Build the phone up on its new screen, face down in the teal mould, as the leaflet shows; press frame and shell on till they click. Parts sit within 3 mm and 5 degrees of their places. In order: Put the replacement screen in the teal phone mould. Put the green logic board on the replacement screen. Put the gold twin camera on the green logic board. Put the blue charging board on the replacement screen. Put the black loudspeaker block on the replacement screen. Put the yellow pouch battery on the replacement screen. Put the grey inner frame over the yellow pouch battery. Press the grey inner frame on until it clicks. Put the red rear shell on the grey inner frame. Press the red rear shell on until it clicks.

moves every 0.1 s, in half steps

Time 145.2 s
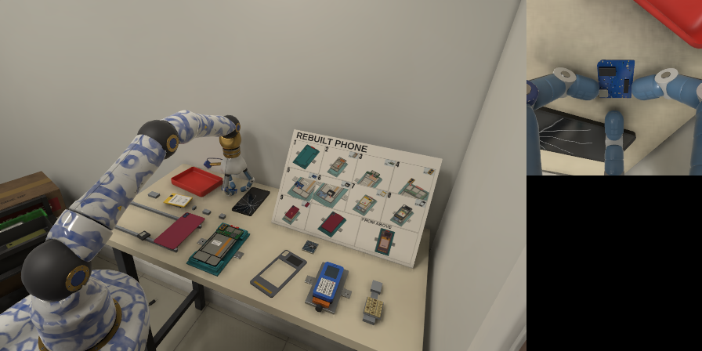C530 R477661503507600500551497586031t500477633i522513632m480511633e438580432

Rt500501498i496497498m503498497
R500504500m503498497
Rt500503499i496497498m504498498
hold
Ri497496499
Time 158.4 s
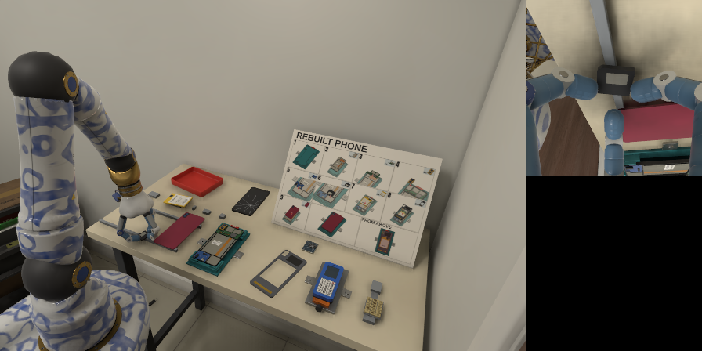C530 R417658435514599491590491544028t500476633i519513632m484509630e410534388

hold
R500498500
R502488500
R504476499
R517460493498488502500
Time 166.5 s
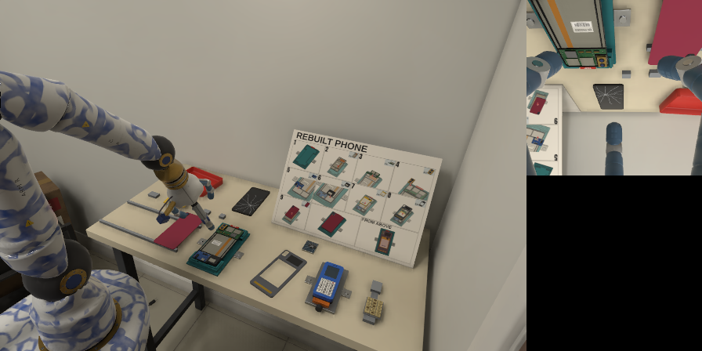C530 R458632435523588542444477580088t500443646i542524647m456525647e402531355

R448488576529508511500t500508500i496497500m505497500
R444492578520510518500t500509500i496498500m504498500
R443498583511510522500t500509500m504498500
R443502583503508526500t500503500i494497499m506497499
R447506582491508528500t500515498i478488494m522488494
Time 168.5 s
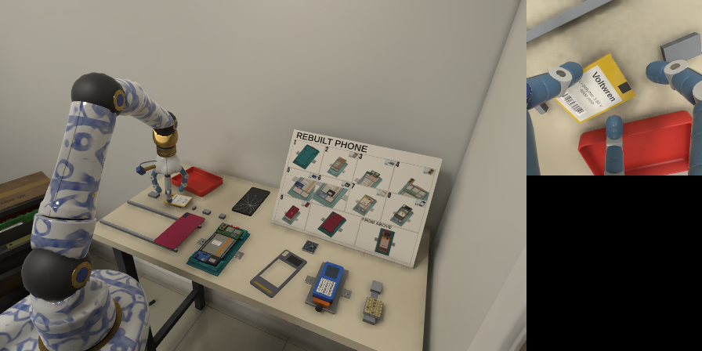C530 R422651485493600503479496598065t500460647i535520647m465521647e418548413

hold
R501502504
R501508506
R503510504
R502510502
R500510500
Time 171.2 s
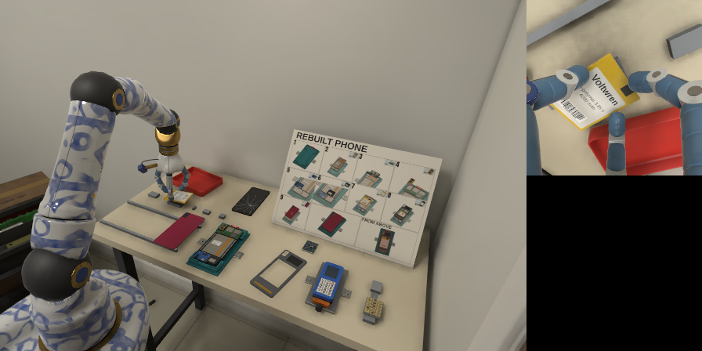C530 R426648482493600503486496599046t500466646i520511644m471520646e419548411

R556450442500544500500
R560464435498556498500
R564474434498566498500
R564482432498570498500
R562488433498572500500
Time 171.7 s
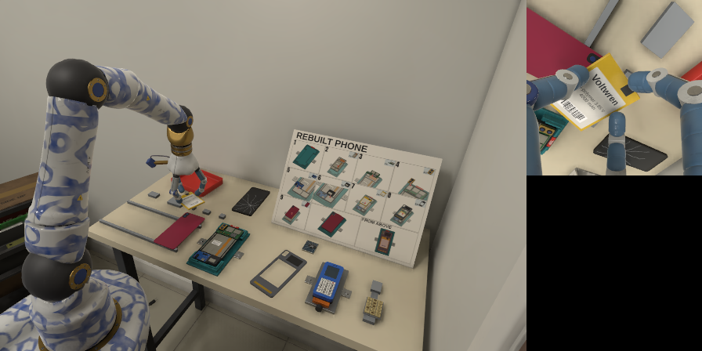C530 R442640465495600506539497592046t500466647i520511644m471520646e418539397

R562492435498572500500
R563496437498572500500
R562500435498574498500
R562506435498572498500
R562510433500570498500
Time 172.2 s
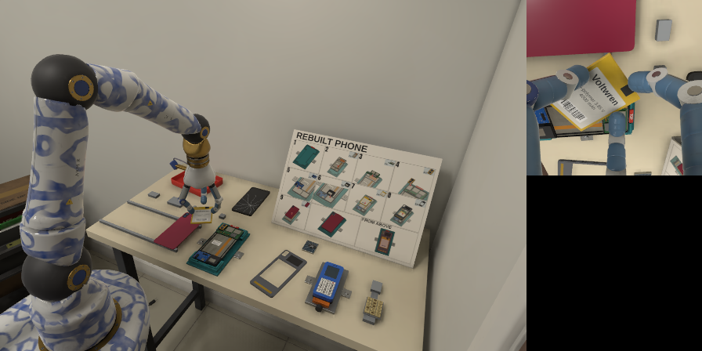C530 R458640448499600507587497549046t500466646i520511644m471520646e418536388

R564514432500566500500
R564520434500562500500
R556530442500548498500
R544536453498534498500
R527532470500518498500
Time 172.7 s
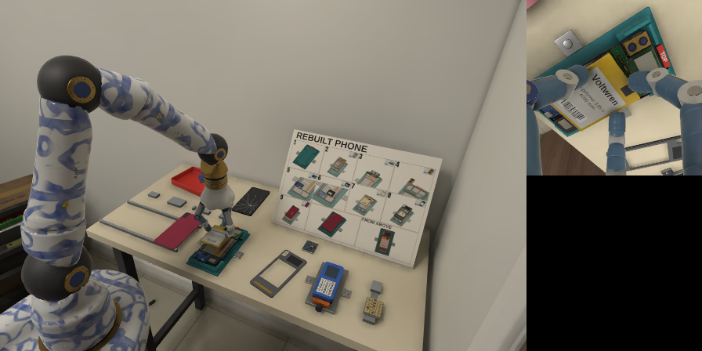C530 R473648434502600507600497506046t500466646i520511644m471520646e422536387

R516526487
R503514495
hold
hold
hold
hold
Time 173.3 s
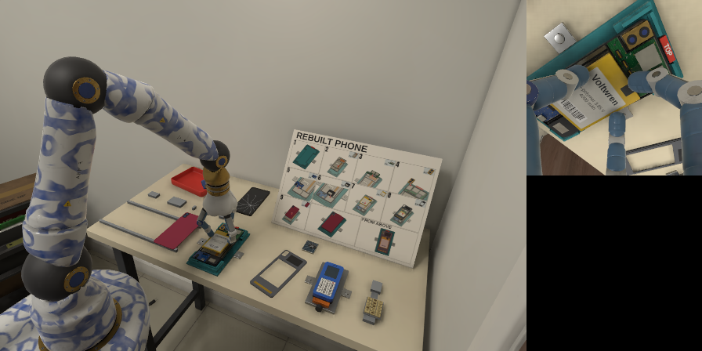C530 R474650433503600507600497506046t500466646i520511644m471520646e423536388

R500502498498502500500
R499504496
R500508498500502500500
R500510500
R500510500
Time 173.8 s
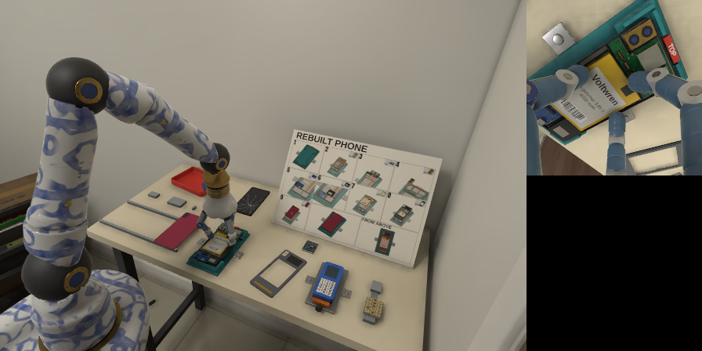C530 R474652432503600507600497504046t500466646i520511644m471520646e424537389

R500508500
hold
R500500500
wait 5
Rt500505498i500501500m506493498
Rt500502499i505503501m503495499
Rt500498500i510506502m498497500
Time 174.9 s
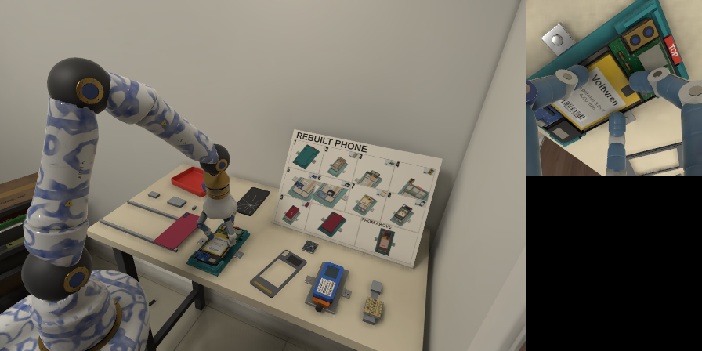C530 R474652432503600507600497504046t500466646i521512644m471521646e424537389

Rt500496500i512507502m496498500
hold
Rt500496501m497499500
hold
Rt500499500m498500500
R500498500t500501500
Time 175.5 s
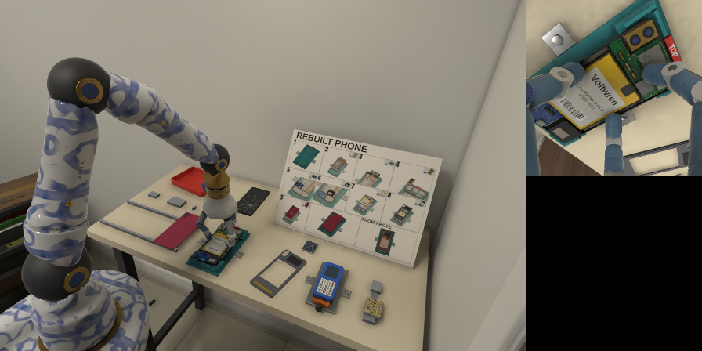C530 R474652432503600506600497504060t500461647i532519646m467518646e424537389

R500494500m500500501
R500488500
R500484500m501500500
R500486500
R500492500
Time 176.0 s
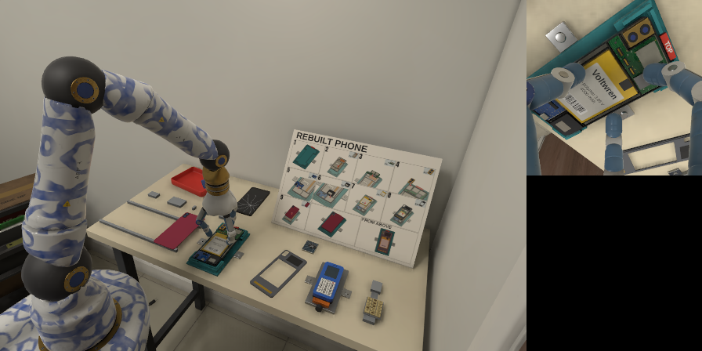C530 R474649432503600507600497504059t500462647i532519646m467518647e423536388

hold
hold
R502486498502500500500t500498500i502501501m499501500
R505472495503500495500t500493500i507504501m494504500
R516456487513498483500t500487500i511506500m489507500
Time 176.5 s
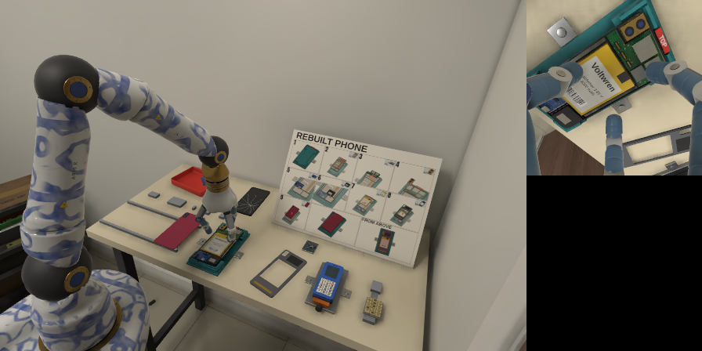C530 R474646432506599509600494504067t500458647i536521647m464520647e421535385

R528448478523494471500t500484500i514508500m485509500
R544450467529490460500t500488500
R557462460525488452500
R574478451513484455500
R585490444497482466500
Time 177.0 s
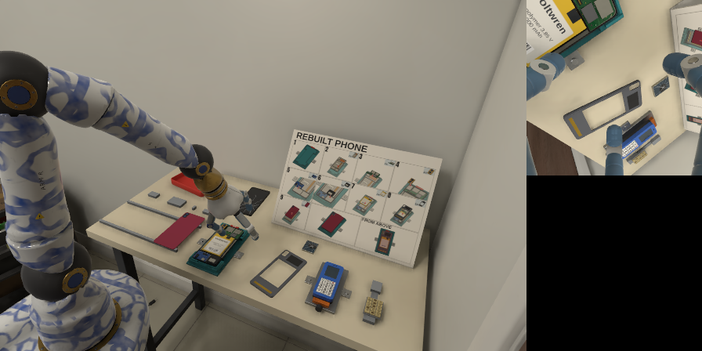C530 R490636422537588529590458511096t500444647i548528647m451528647e413531367

R587508446478484492500
R584524451466484515500
R574540461462486534500
R561548468464488544500
R543554479472490542500
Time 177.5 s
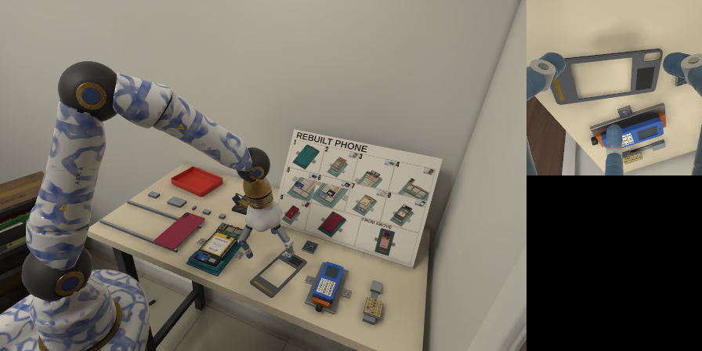C530 R507643411518598509593480531096t500444647i548528647m451528647e431537384

R528554486482492532500
R513544493489496518500
R505530497495498507500
R500516500
hold
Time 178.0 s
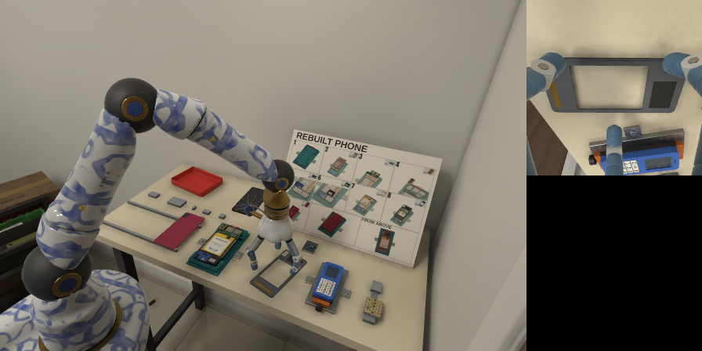C530 R510653409501600500593499536096t500444647i548528647m451528647e443546392

hold
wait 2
R504502501
R507506503502502500500
R509508502
R504508501
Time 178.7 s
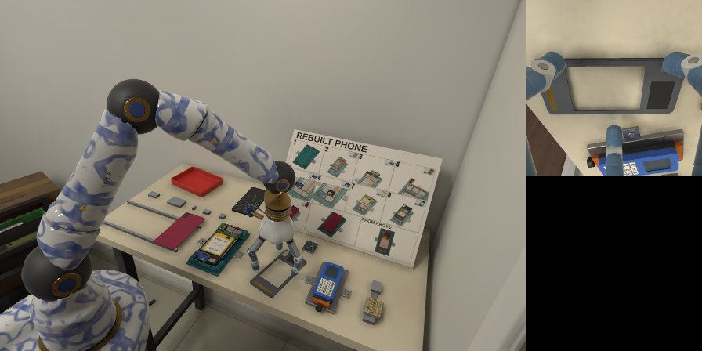C530 R511654410502600501594498535096t500444647i548528647m451528647e444546393

R502510502
R500512500
R500512500
R500512500
R500512500
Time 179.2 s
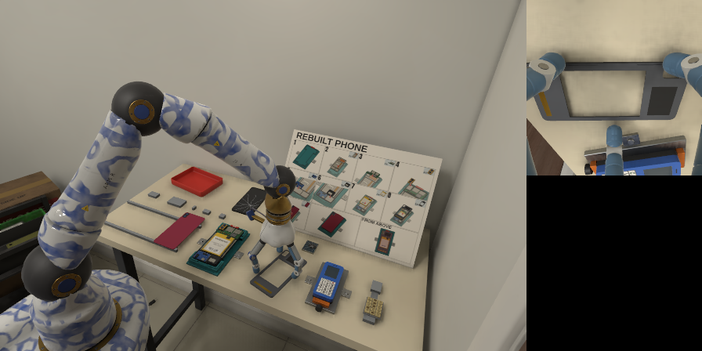C530 R511657410502600501594498535096t500444647i548528647m451528647e446548394

R500510500
R500508500
R500500500
hold
Ri501500500
hold
